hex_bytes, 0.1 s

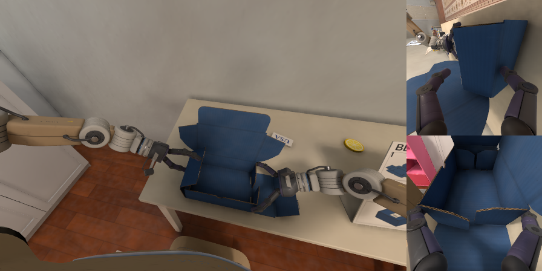R 177 540 238, -86 47 18, 20 0 98, 126, tips 0 -92 134, 0 91 135. L -49 471 282, 87 49 -10, -48 87 10, 96, tips 0 58 146, 0 -55 147. Base. Camera 1373, 0 75 66, 100 0 0

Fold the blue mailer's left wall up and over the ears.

80080080080080080000080080080080080080080080080080080080043B800800800800800800800800800
